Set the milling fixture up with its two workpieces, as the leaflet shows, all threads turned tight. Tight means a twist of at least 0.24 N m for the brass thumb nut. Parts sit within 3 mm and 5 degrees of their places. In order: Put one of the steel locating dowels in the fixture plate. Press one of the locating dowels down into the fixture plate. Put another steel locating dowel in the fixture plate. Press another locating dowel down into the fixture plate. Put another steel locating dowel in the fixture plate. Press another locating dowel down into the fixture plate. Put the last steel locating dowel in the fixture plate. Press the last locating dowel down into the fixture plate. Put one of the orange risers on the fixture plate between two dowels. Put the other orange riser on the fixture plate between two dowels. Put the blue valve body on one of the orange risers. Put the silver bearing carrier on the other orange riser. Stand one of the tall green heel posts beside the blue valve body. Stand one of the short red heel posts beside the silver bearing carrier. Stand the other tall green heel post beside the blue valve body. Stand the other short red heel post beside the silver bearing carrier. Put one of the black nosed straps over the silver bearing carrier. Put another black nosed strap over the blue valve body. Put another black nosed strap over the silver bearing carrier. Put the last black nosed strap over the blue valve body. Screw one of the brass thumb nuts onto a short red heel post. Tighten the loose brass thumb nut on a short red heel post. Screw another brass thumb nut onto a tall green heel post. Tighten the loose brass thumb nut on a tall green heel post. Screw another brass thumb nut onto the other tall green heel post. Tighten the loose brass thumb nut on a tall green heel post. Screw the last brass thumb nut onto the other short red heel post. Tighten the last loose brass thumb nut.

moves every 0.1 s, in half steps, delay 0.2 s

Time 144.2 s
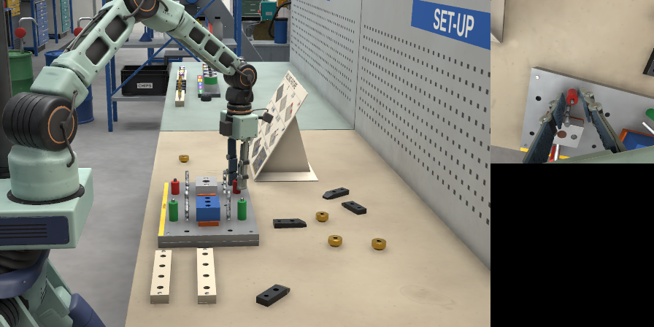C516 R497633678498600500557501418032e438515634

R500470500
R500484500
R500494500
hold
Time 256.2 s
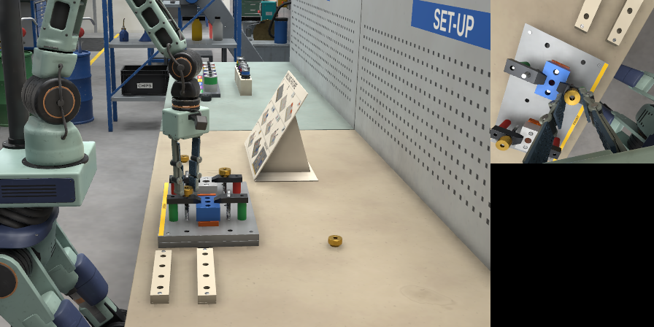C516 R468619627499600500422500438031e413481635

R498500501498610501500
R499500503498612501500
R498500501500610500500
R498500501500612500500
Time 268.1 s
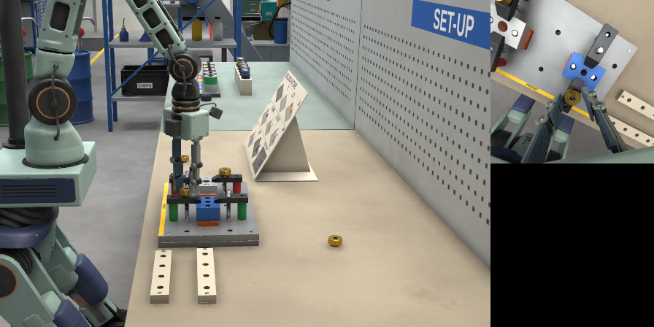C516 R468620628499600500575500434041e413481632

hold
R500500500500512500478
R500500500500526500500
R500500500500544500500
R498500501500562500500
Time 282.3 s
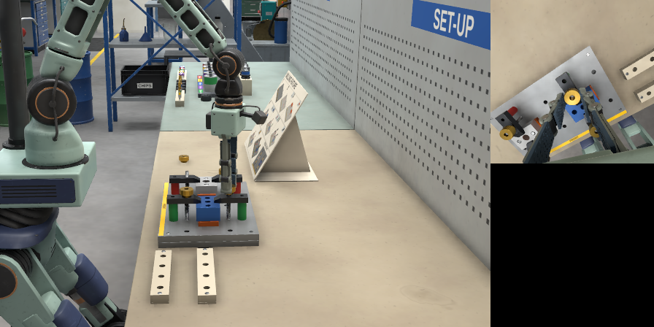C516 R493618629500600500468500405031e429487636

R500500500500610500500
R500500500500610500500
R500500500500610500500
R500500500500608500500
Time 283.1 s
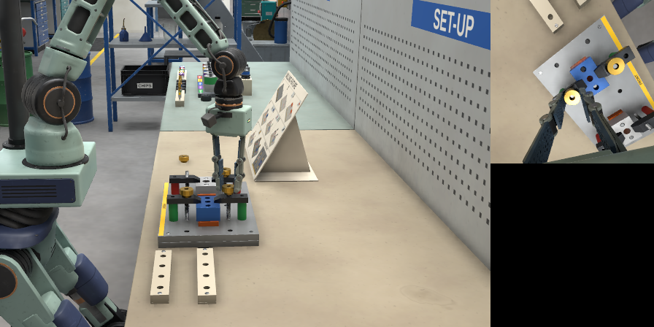C516 R493618629501600500408500539031e429489647

R500500500500608500500
R500500500500610500500
R500500500500608500500
R500500500500600500500e505526551
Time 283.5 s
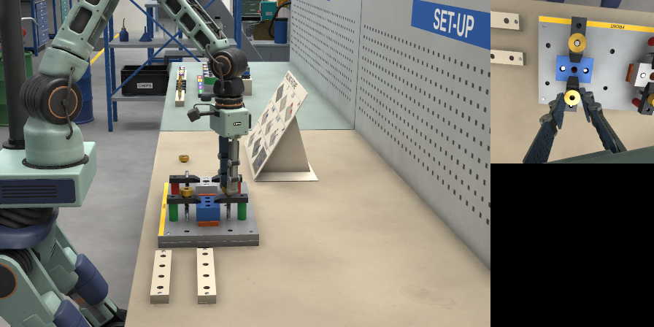C516 R493618629501600500468500595031e430492656

R500500500500562500500
R500500500500522500500
hold
hold
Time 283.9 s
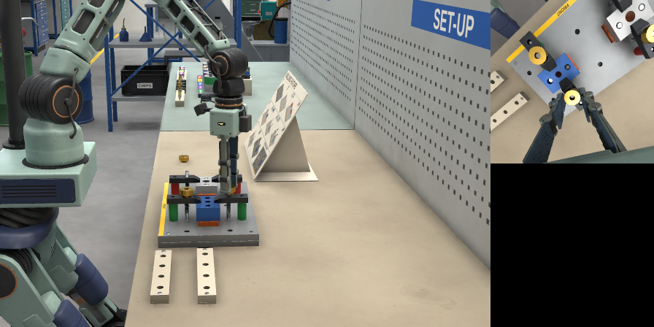C516 R493618629501600500534500594031e430497665

R500500500500488500510
R500500500500474500500
R500500500500450500500
R500500500500426500500
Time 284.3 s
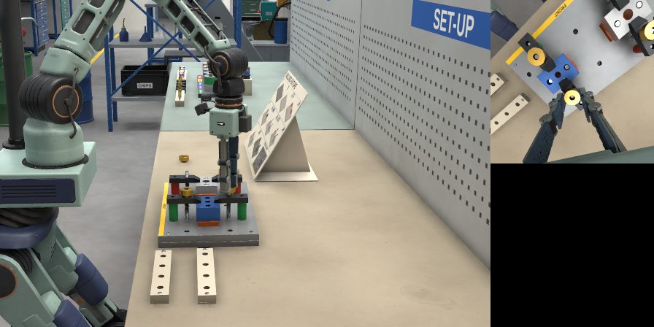C516 R493618629501600500533500595032e430497665

R500500500500406500500
R500500500500396500500
R500500500500390500500
R500500500500390500500
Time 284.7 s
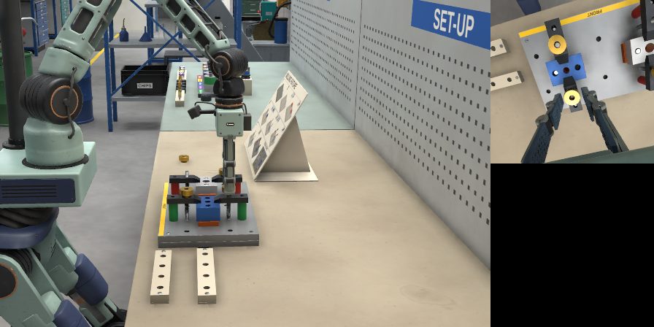C516 R493618629501600500482500598041e430493659

R500500500500390500500
R500500500500390500500
R500500500500392500500
R500500500500390500500
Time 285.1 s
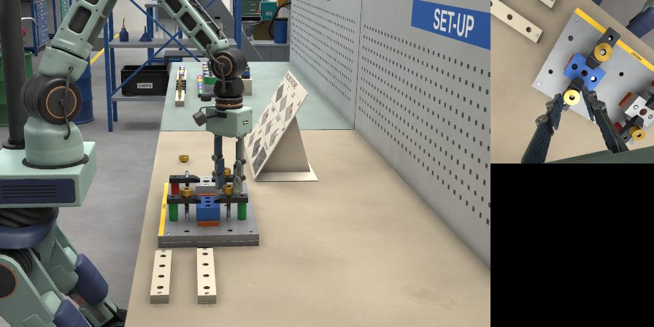C516 R493618630501600500414501552041e429490650

R500500500500390500500
R500500500500390500500
R500500500500392500500
R500500500500392500500
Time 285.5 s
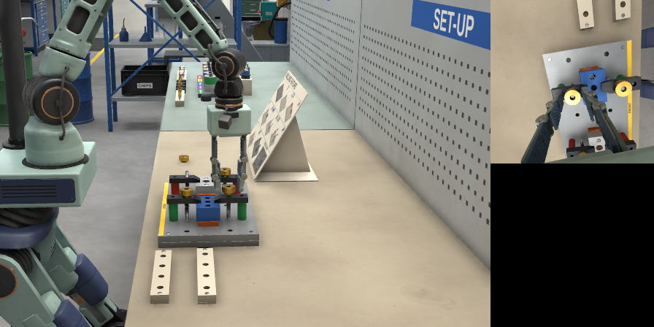C516 R493618630501600500404501471041e429488643

R500500500500390500500
R500500500498388501500
R500500500498390501500
R500500500500390500500e499498485
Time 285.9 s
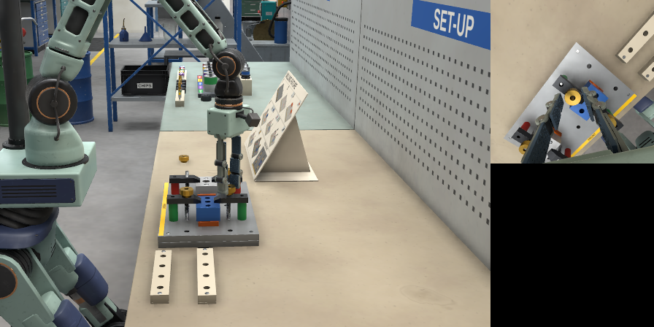C516 R493618630501600500457501410041e429487637

R500500500500390500500
R500500500500392500500
R500500500500388500500
R500500500500392500500
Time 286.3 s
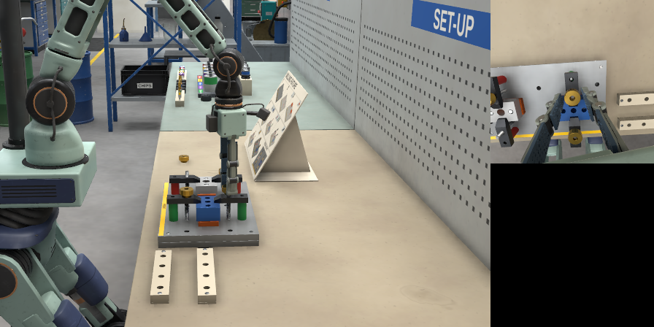C516 R493618630501600500537500407041e429487633

R500500500498390501500
R500500500498390501500
R500500500500390500500
R500500500500390500500
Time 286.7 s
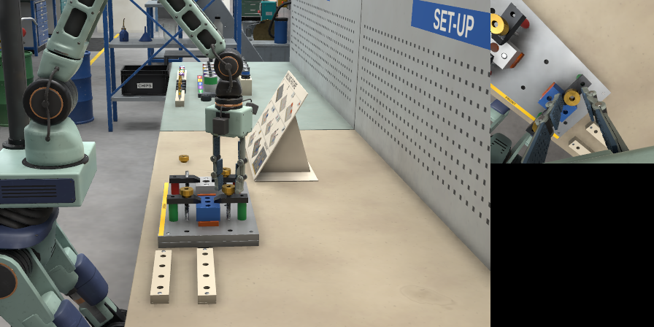C516 R493618630501600500594499466041e429487628

R500500500500390500500
R500500500500392500500
R500500500500392500500
R500500500498400501500
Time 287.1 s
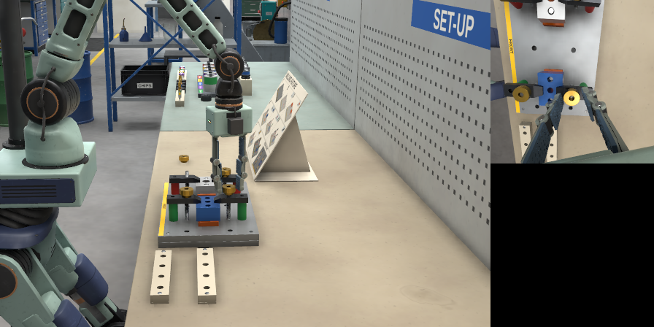C516 R493618630501600500588499547041e429487624

R500500500500438500500
R500500500500478500500
hold
hold
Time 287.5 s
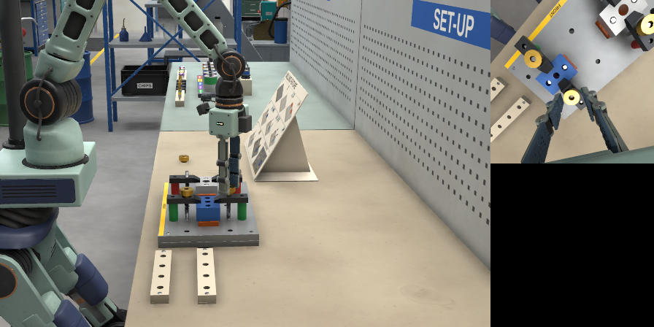C516 R493618630501600500539500592041e430487620

R500500500500512500485
R500500500500526500500
R501500502500550500500
R501500502502574499500
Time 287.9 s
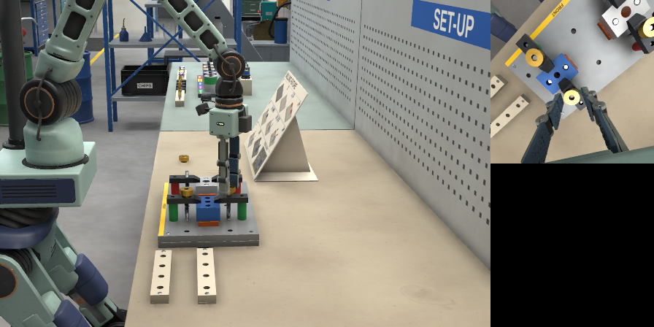C516 R493618630501600500540500592041e430487620

R501500502502594499500
R501500502500604500500
R501500502500610500494e501500529
R501500502502614499500
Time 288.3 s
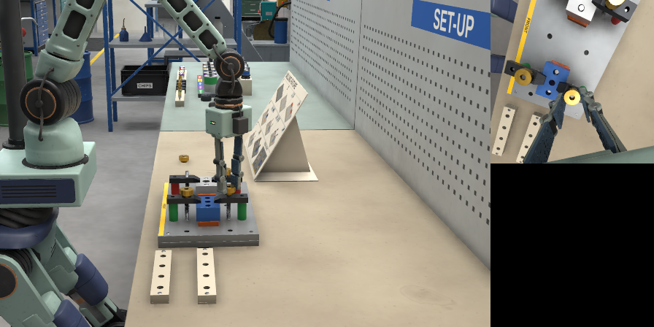C516 R493618629501600500580499560031e430487623

R502500504500612500500
R502500504500612500500
R502500504501610497500
R501500502501610497500
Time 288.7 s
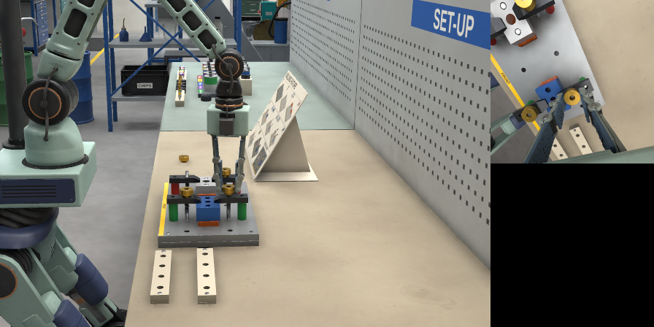C516 R493618629500600500598500480030e430487628

R502500504500610500500
R502500504500612500500
R501500502502608499500
R501500502502610499500
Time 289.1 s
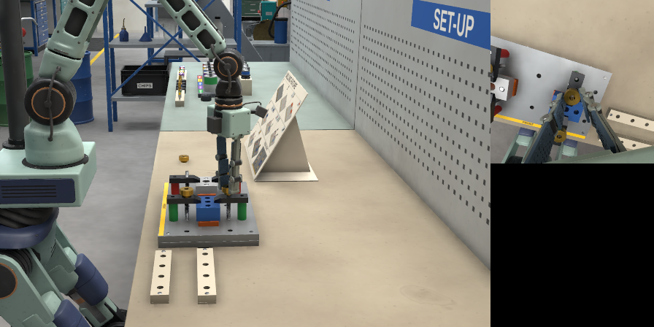C516 R493618629500600500550500414030e430487632

R501500502500612500500
R501500502500612500500
R501500502500610500500
R501500502500610500500e500506531
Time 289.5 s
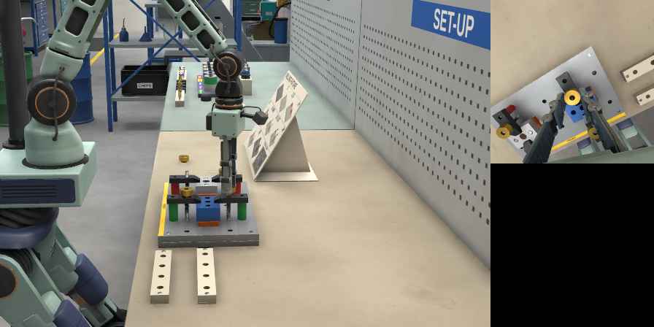C516 R493619629500600500470500404030e430487637

R501500502500610500500
R501500502500610500500
R501500502499610498500
R501500502500610500500
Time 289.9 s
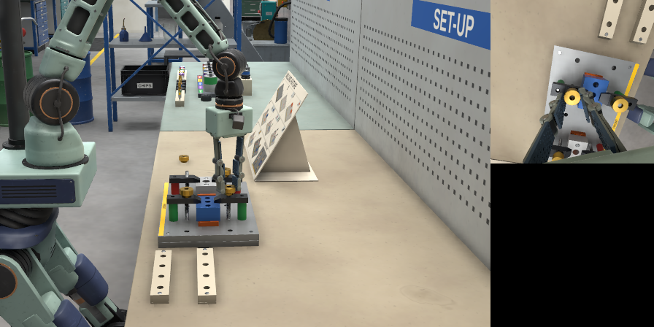C516 R493619629500600500409500458030e430488643

R501500502500612500500
R501502502500610500500
R501502502500610500500
R501502502500610500500
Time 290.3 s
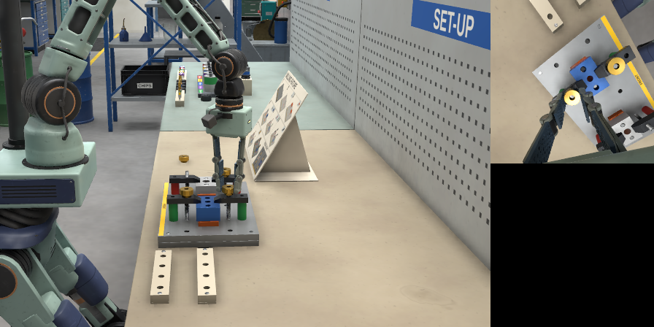C516 R493619629500600500408500539030e430490649

R501502502500612500500e502518546
R499502503500612500500
R499502503500612500500
R499502503500602500500e504528554
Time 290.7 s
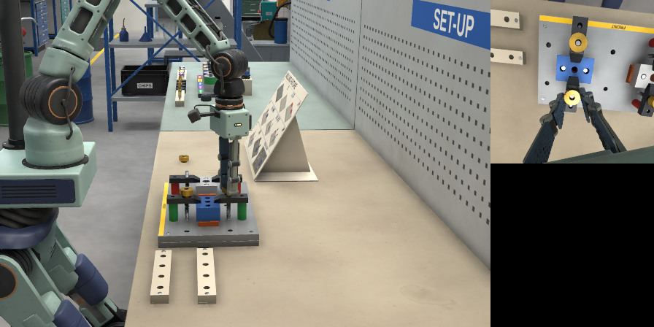C516 R493619629500600500467500594030e430493657

R499500503500564500500
hold
hold
hold
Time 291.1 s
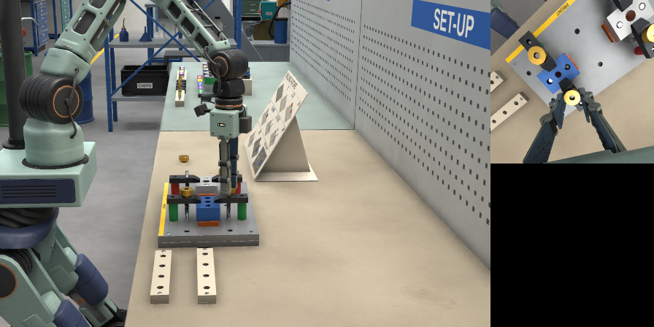C516 R493619629501600500535500594030e431498667

R499500503500488500511
R499500503500474500500
R500500500500448500500
R499502498500424500500
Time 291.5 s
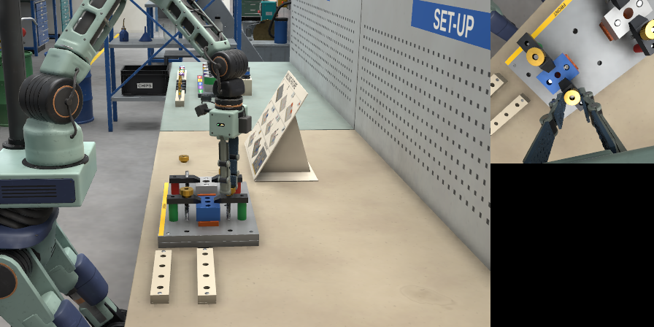C516 R493619630501600500533500594032e431498667

R499502498500406500500
R500500500500396500500
R500500500500390500500
R500500500500388500500
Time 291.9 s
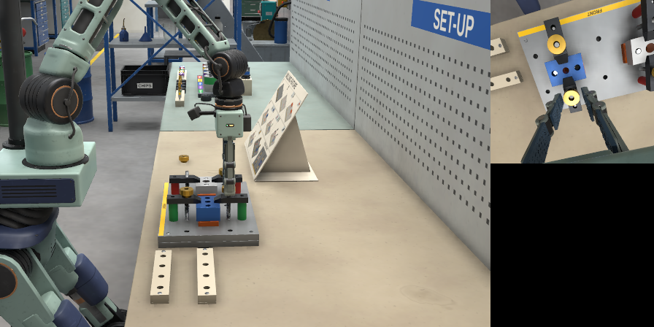C516 R493619630501600500482500598041e430494660

R500500500500390500500
R500498500500390500500
R500498500500390500500
R500500500500392500500
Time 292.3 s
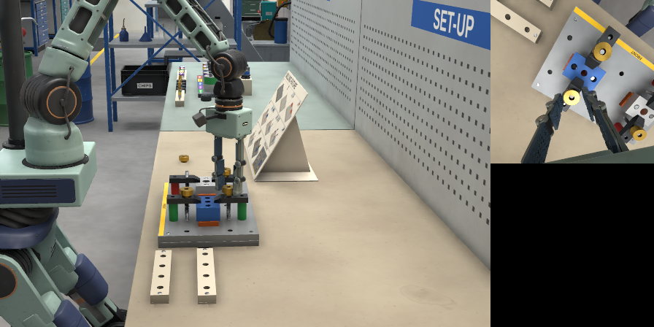C516 R493619630501600500415500553041e430491651

R500500500500390500500
R500500500500390500500
R500500500500390500500
R500500500500392500500
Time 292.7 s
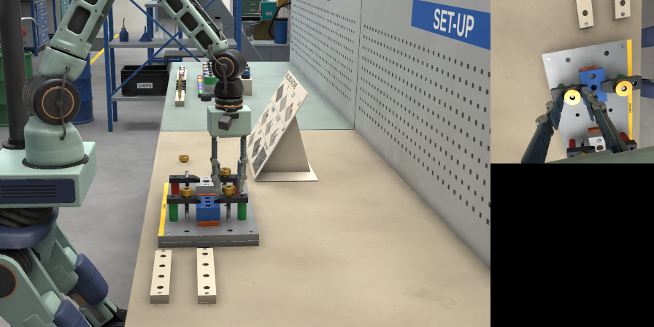C516 R493619630501600500404501472041e430489644

R500500500500390500500e500498482
R500500500500390500500
R500500500500392500500
R499500498500392500500
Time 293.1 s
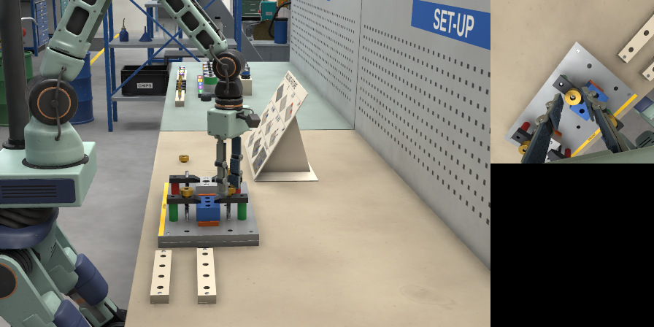C516 R493619630501600500457501410041e430488638

R500500500500388500500
R500500500500388500500
R500500500500390500500
R500500500500390500500
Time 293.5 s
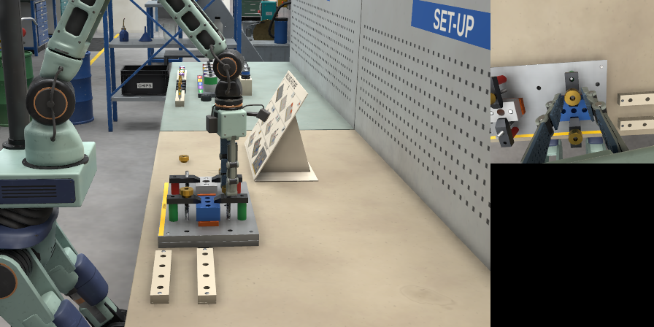C516 R493619630501600500537500407041e430487633

R500500500500388500500
R500500500500388500500
R500500500500390500500
R500500500499388498500
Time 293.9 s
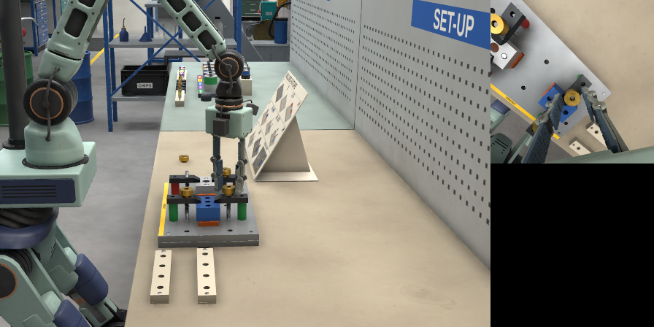C516 R493619630500600500594500466041e430487629

R500500500499392498500
R498500501498390501500
R500500500498392501500
R500500500500398500500
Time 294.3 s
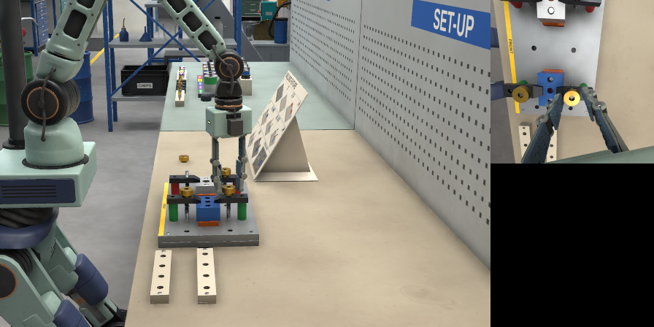C516 R493619630501600500588499547041e430487624

R500500500500436500500
hold
hold
hold
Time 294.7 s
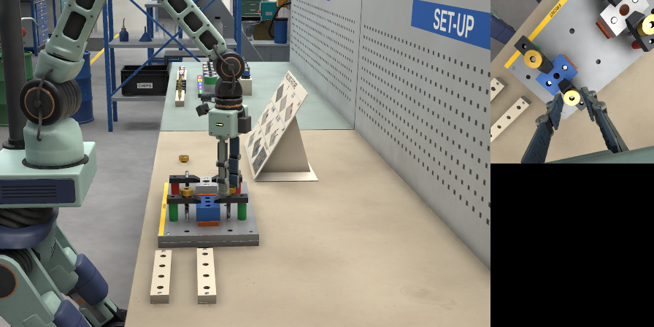C516 R493619630501600500541500591041e430487620

R500500500500512500485
R500500500500526500500
R500500500500550500500e501498515
R500500500502574499500
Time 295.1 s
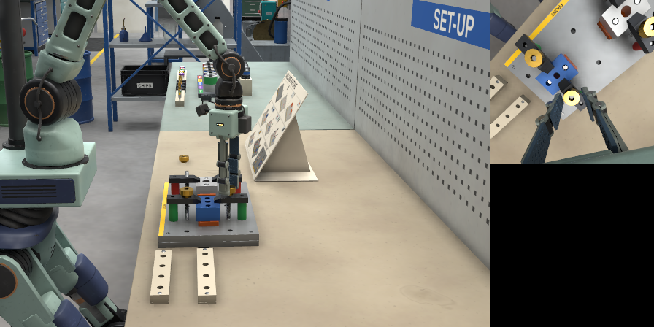C516 R493619630501600500540500591041e430487621

R501500502502592499500
R501500502502606499500
R501500502500608500494
R501500502500612500500
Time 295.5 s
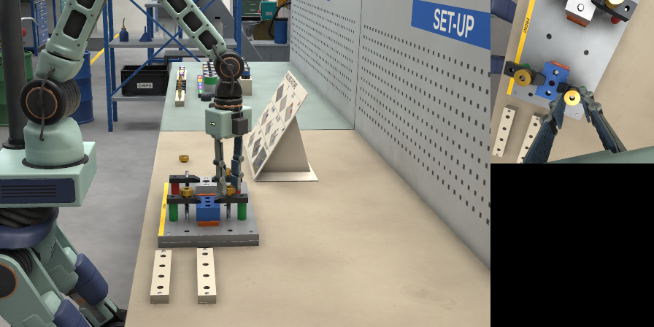C516 R493619629501600500581499559031e430487624

R501500502500610500500
R501500502502610499500
R501500502502612499500
R501500502500612500500
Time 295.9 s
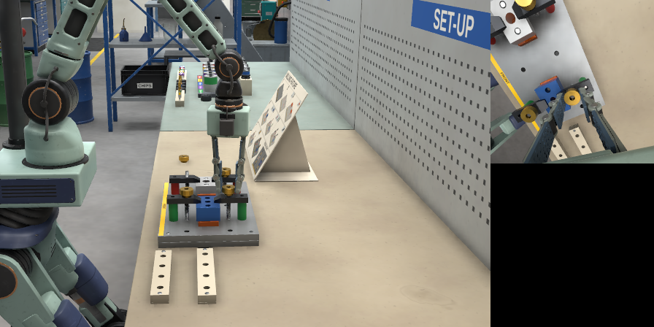C516 R493619629500600500600500491031e430487628

R501500502500610500500
R501500502500610500500e498502528
R501500502500608500500
R501500502500610500500
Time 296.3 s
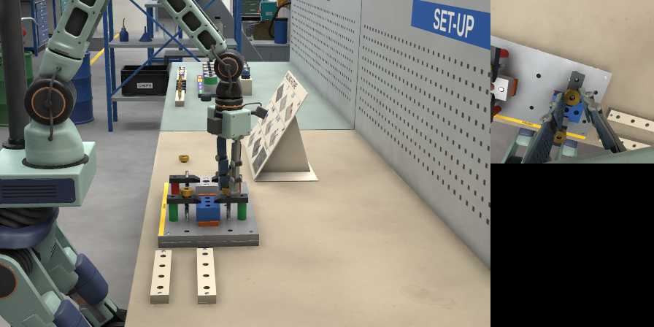C516 R493619629500600500551500414031e430487632

R501500502500612500500
R501500502500610500500
R501500502499610498500
R499500503499612498500
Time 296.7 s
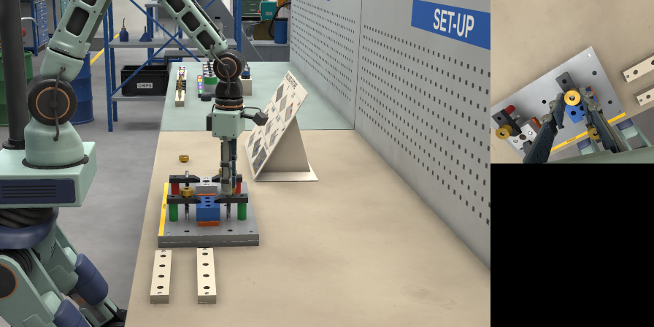C516 R493619629500600500471500404031e430488638

R499500503502612499500
R501502502502612499500e502508532
R499502503500610500500
R499502503500610500500
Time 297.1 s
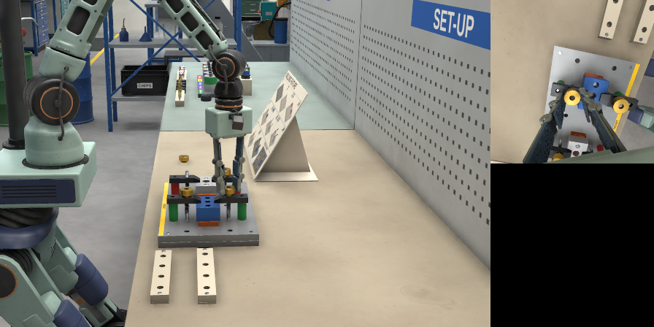C516 R493619629500600500409500458031e430489643

R498502501500608500500
R498502501500610500500
R498502501500610500500
R499502503500610500500
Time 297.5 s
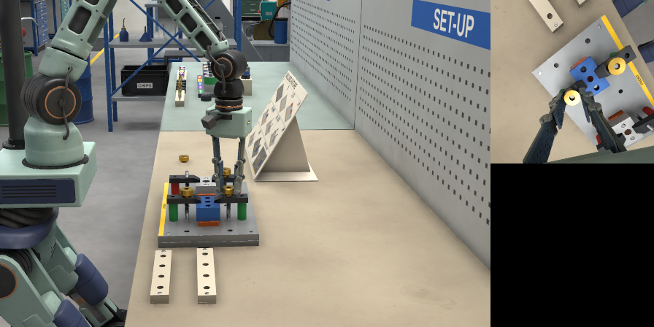C516 R493619629501600500408500539031e430491650

R499502503500610500500
R498502501500610500500
R498502501500612500500
R498502501501600502500e506528548
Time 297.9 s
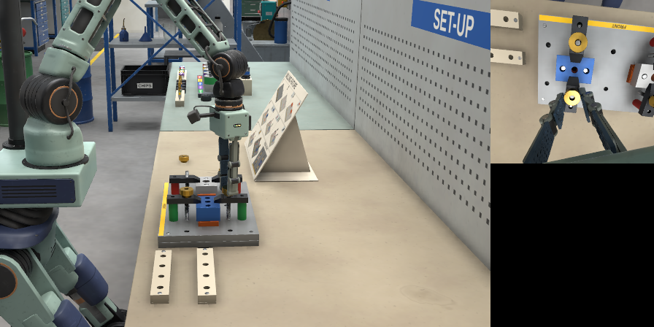C516 R493619629501600500467500594031e430494658

R499500503501564502500
hold
hold
hold
